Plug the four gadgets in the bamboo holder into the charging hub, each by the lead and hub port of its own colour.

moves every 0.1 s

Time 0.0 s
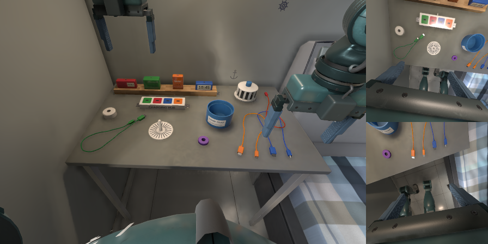C543 R561563308501600499599499485110e623520268 L467540365500600499599500486110e420497308

hold
B502498498
B508493493
B516486486
B524480480
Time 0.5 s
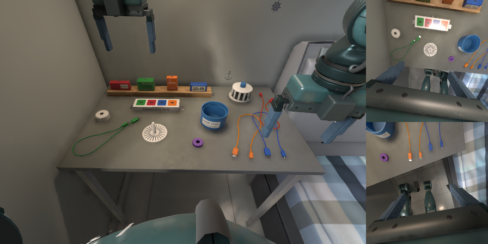C543 R561563308501600499599499485110e621520268 L467540365500600499599500486110e419497306

B531474474
B536469469
B539466466
B541464464
B542464464
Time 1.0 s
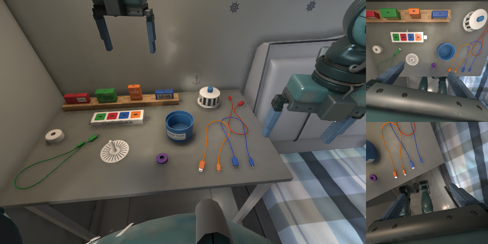C543 R561563308501600499599499485110e620520267 L467540365500600499599500486110e417497304

B540465466
B536468469
B532472472
B527477476
B520483483
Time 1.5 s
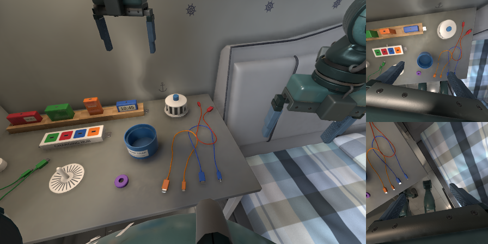C543 R561564308500600499599499485110e621520267 L467540365500600499599500486110e418497306

B512490490
hold
hold
L498500502500497497460 B500500500
L498501505499494494460
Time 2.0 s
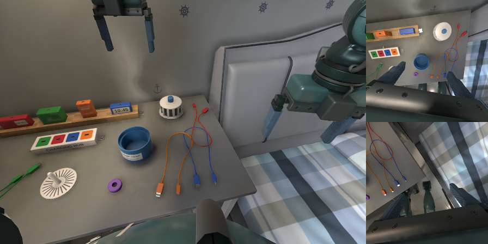C543 R561563308501600499599499485110e623520268 L467540366502600499599497489100e420497308

L492506505497488489460
L484510503496483485460
L474516498495479481460
L469520493494477480460
L464524488492476480461
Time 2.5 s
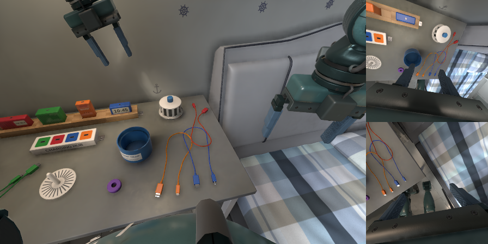C543 R561563308501600499599499485110e623520268 L455548365533594496592469525055e403506303

L461525485491476480500
L460526484490476481500e455528465
L459526483489476483500
L460526482489476485500
L459527481489476486500
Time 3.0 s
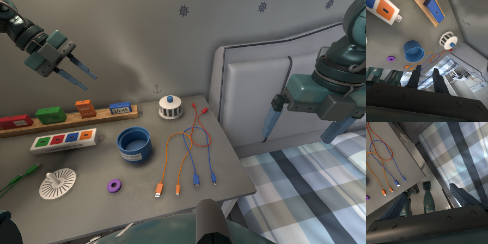C543 R561563308501600499599499485110e623520268 L434562356562579502557453568030e380522285

L458527481489475486500
L459527480488475487500
L459528480488474489500
L459528480488474490500
L458529480488473491500
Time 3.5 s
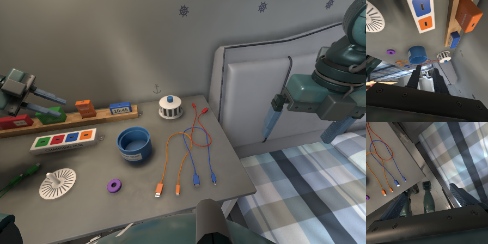C543 R561563308501600499599499485110e623520268 L411577345572566520507464593030e369536262

L459529480488472492500
L459529480489471493500e498521457
L459529479489470493500e501520458
L462529479490470494500e504517458
L463528479491470495500e506512460
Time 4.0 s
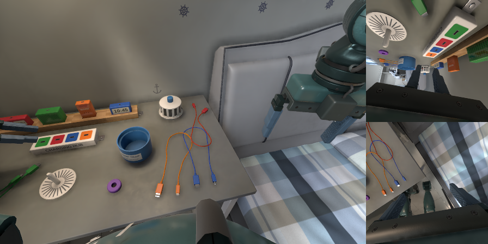C543 R561563308501600499599499485110e623520268 L389592334562564545452485587030e368547239

L465528479492469495500e508509460
L468527479492469495500e509505463
L475524480493471496500
L481520483495475497500
L489513488497482498500
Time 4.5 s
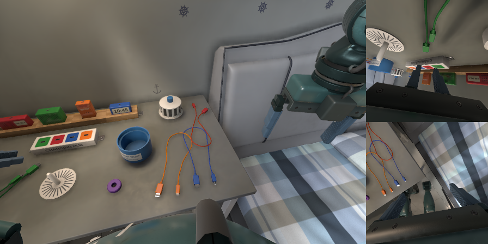C543 R561564308501600499599499485110e623520268 L375605324538567564415499552030e372548220

L496508492498488498500
hold
L500501499
hold
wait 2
L502505500
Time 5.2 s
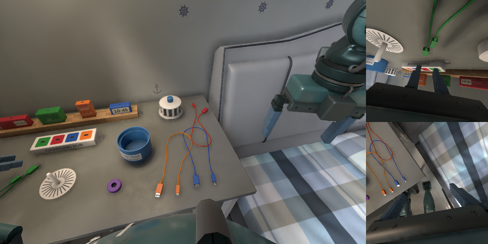C543 R561564308501600499599499485110e623520268 L375606323534567566411500546030e373547217

L505512500500499500500
L507519500
L508522500
L506521501
L504517502e499507506
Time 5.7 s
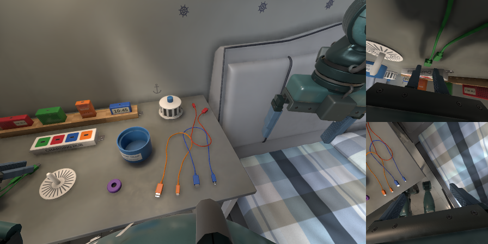C543 R561564308501600499599499485110e623520268 L378614323534567566411500545030e373549219

L502514502e500507503
L502511501e500505503
L501506501499500501500e500502501
Le499500502
hold
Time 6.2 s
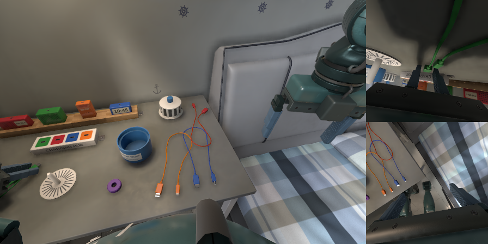C543 R561564308501600499599499485110e623520268 L378618324533567566411500545030e373551220

hold
hold
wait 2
L501503501500500500470
L502501501
L502500501
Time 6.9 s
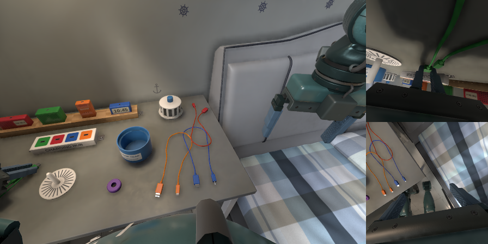C543 R561563308501600499599499485110e623519268 L379618323534567566411500545017e373551220

hold
hold
hold
hold
hold
L500494500
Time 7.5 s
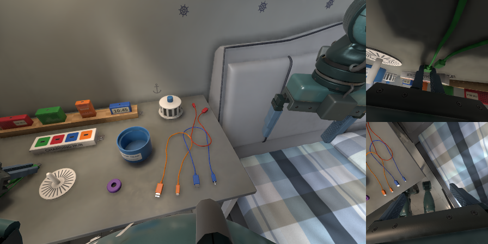C543 R561563308501600499599499485110e623519268 L379618324534567566411500545017e373551220

L500488500
L500483500499500501500
L500480500500502502500
L501481501501507508500
L501484501502513514500
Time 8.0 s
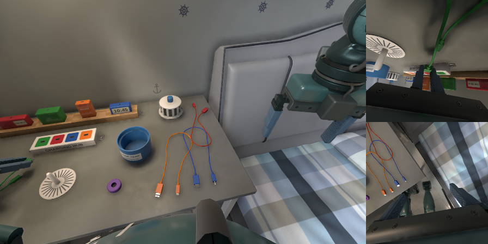C543 R561563308501600499599499485110e623519268 L379609324532569564414492551017e373546218

L502486502502519519500
L501486503503521522500
L501488504503522524500e497493507
L501490504503522524500e498497506
L501491504503523524500
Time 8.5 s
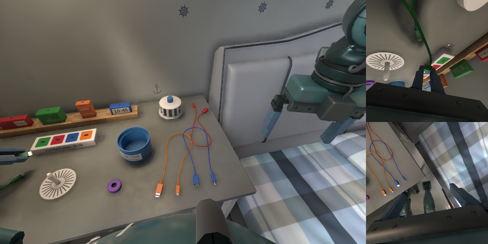C543 R561564308501600499599499485110e623520268 L380603326526578557451460578017e371543221

L500492504503522524500
L500493504502522524500
L500493505502522524500
L500494505503522523500
L499495505503522523500e498498507
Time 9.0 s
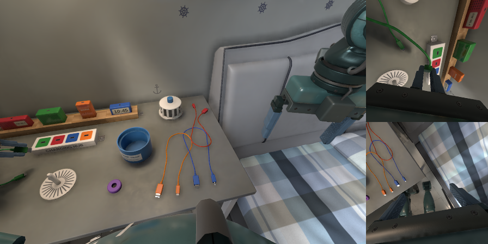C543 R561564308501600499599499485110e623520268 L380599328512584553508446584017e370539225

L499496506503522524500e499500507
L499496507502522524500e498499506
L499496507503523524500
L499499507502522524500
L499499508503522524500
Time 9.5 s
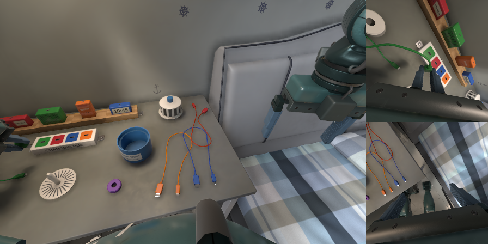C543 R561564308501600499599499485110e623520268 L380597332497584555562459566017e369538228

L498501508503522524500
L498503509503523523500e498498505
L498504510502522523500e498499507
L497507510502520522500e498500508
L497509509502518519500
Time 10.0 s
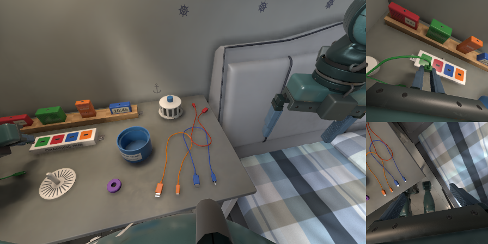C543 R561563308501600499599499485110e623519268 L378599337487577562594490532017e368536232

L497509507502513514500
L498507505501508509500
L499503502501504504500
L500501501
L500500500500500500500
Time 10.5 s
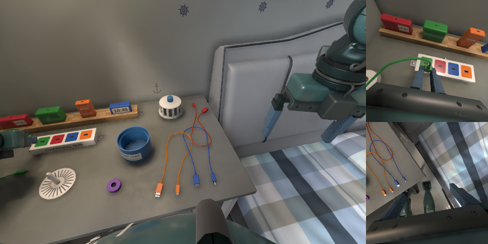C543 R561563308501600499599499485110e623519268 L378602339486574565598500521017e368535234

hold
hold
L499502505
L497504510
L495506515499500500500
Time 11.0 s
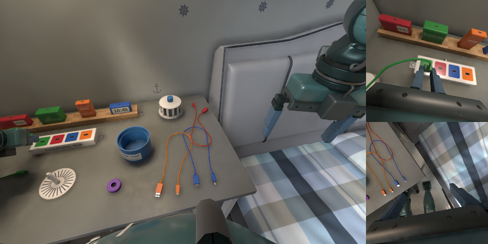C543 R561563308501600499599499485110e623519268 L377603342486575565598500521017e368536237

L494508517
L496509513499500501500
L498509506
L499505502
hold
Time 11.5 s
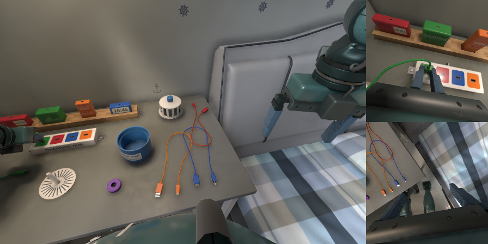C543 R561563308501600499599499485110e623519268 L375606346485575564598501521017e367536244

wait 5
L501501500500499500500
L501502500501499501500
L501504500
L500505500
L500506499499500500500
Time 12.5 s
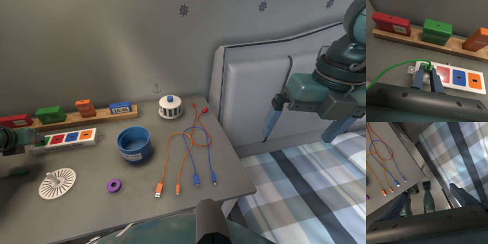C543 R561563308501600499599499485110e623519268 L375608346484575565598502522017e367536244

L500507497498499500500
L499511495497499500500
L499515493496499499500
L499518491494499499500
L499521489493498499500
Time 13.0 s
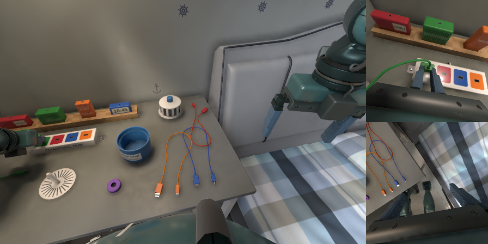C543 R561563308500600499599499485110e622519268 L375609346483574565597503522017e367536245

hold
L499517489
hold
L499516489
L499511493495500499500
L500505497498500500500
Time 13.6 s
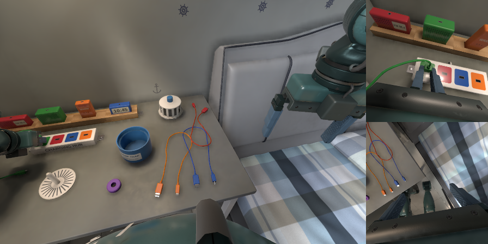C543 R561563308501600499599499485110e623519268 L375610346483575565597502523017e367536246

L500502499499500500500
L500499501500501500500
hold
L500498501
hold
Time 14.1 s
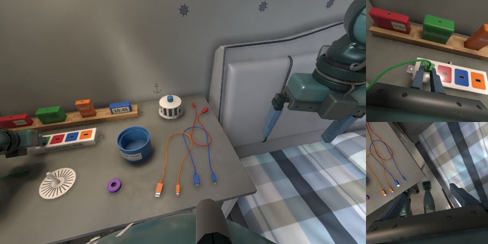C543 R561563308501600499599499485110e623519268 L376610346484575564598502522017e367536245

hold
hold
L500499500501500500513
L500500500500500500500
hold
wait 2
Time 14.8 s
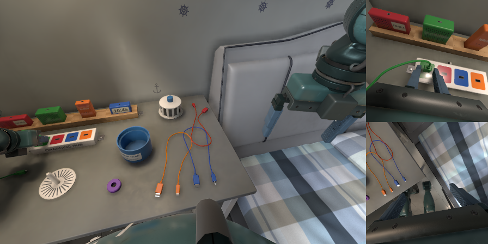C543 R561563308501600499599499485110e623519268 L376610346484575564598502522030e367536246

hold
hold
L501496496
L502490491
L503485486e501500480
L505483483500499499500e501500477
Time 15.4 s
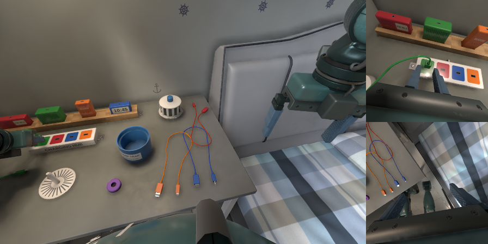C543 R561563308501600499599499485110e623519268 L377605342484575564597502522030e367535241

L508483482499493496500e502500480
L510485480496487491500e502501485
L510487479495481486500e501502489
L508487479494476483500
L506489479494474481500
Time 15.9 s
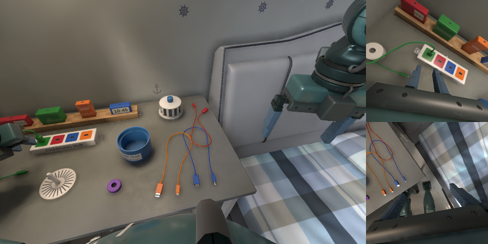C543 R561564308501600499599499485110e623520268 L381598331482583552584485552030e368537232

L503490481495474481500
L501492483495475480500
L500493485495475480500e501504493
L499494487496475479500e502506493
L498495487496476479500e502505490
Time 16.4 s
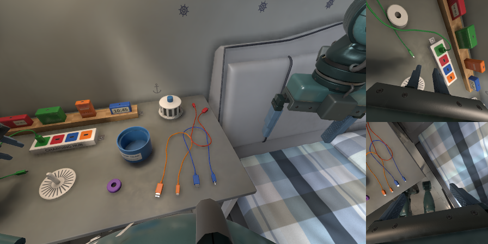C543 R561563308501600499599499485110e623519268 L381594323492592540546468583030e369538228

L496496489497477478500e502503490
L496497490497477477500e503506492
L496498492496478477500
L495500493496478476500
L493504494496479476500
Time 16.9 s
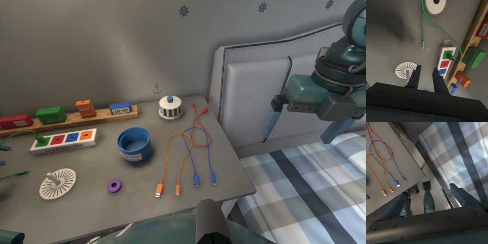C543 R561564308501600499599499485110e623520268 L379593318516593534492466594030e370541224

L493505496496480475500
L492508499496480475500e500507501
L490512502496480475500e499508505
L488517505495483477500e498509510
L488521507496485480500
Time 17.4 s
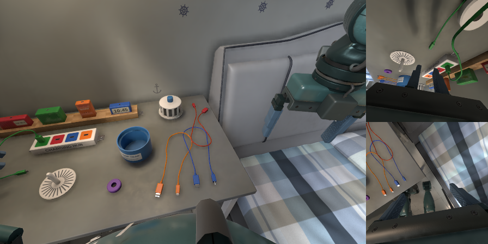C543 R561563308501600499599499485110e623520268 L373599318545581538445491583030e370544225

L490520507497489485500
L493514506498494492500
L497507503499498497500
hold
hold
L500500500
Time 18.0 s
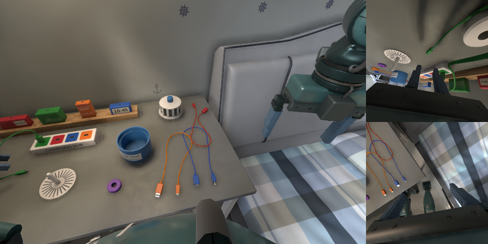C543 R561563308501600499599499485110e623520268 L371605320551576540438500579030e369545230

hold
hold
L500506500500500500492
L499513499
L499519500501500499500
L499523500
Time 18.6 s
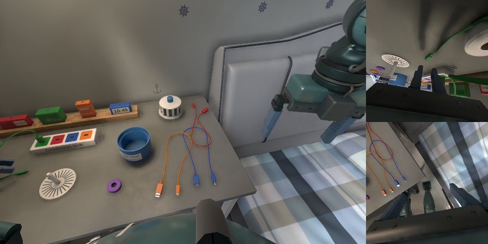C543 R561563308501600499599499485110e623520268 L371611320551576541438500579022e369546231

L500523501
L500519501
L501514501500501500500
L501511500
L501507500
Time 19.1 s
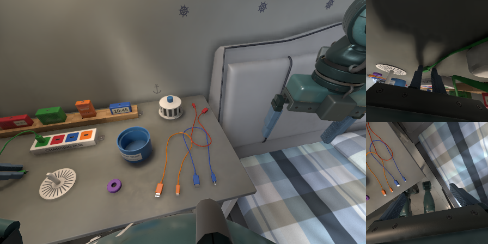C543 R561563308501600499599499485110e623520268 L371619320552575540439500579022e368546235

hold
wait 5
L501502500500500500478
L502501501
L502500501
hold
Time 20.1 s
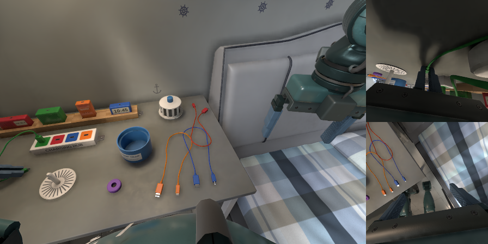C543 R561563308501600499599499485110e623520268 L371618320552575540439500579009e368546235

hold
hold
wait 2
L500495500e501502496
L500489499e501501494
L500483500e501500494
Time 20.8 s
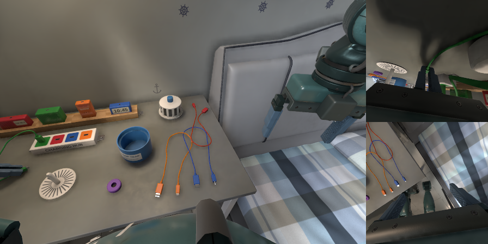C543 R561563308501600499599499485110e623519268 L372617320552575540439500579008e369547233

L502480500
L511478501498502503500
L520477502495505508500
L527475510492508513500
L529473518490510517500
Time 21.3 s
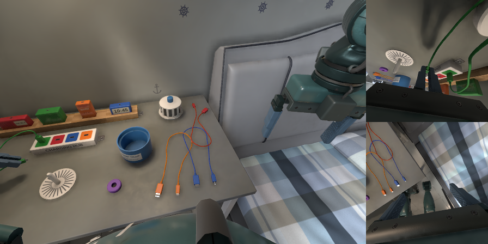C543 R561564308501600499599499485110e623520268 L379604322546583532444499583008e368542233

L527474527488512521500
L522476534488513524500
L515479540489512526500
L509481542490511527500
L504484544490510528500
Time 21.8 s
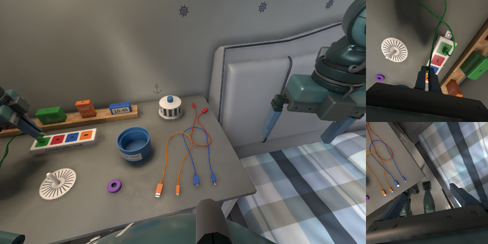C543 R561564308501600499599499485110e623520268 L389592340509599507465497594008e369536263

L500486546491509529500e526488570
L495487547491507529500e532487565
L489487546492505530500e538488561
L483491544492503531500e543492556
L478493540492502530500
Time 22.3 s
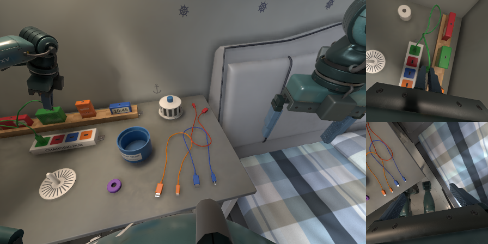C543 R561563308501600499599499485110e623520268 L386585365456590492478498597008e388530298

L471496533492501527500
L467499524493501523500
L471501514495500516500
L480502506497500509500
L489502501
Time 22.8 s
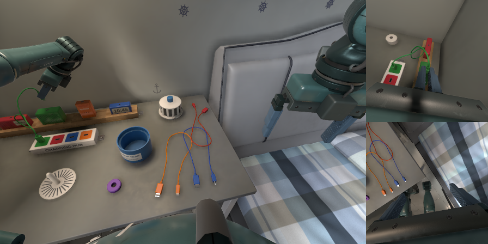C543 R561563308501600499599499485110e623519268 L374584376428568484478500598008e405533312

hold
hold
L499500500500500500500
hold
L500500500
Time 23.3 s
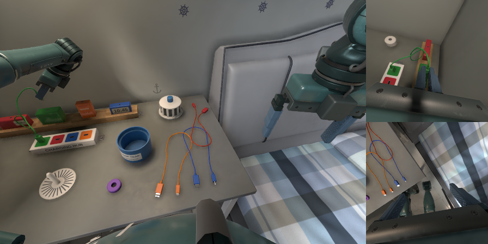C543 R561563308501600499599499485110e623519268 L372584376427566484479501598008e405533312

hold
hold
L499505499
L499510498500500501500
L499516498
L499518498499501501500
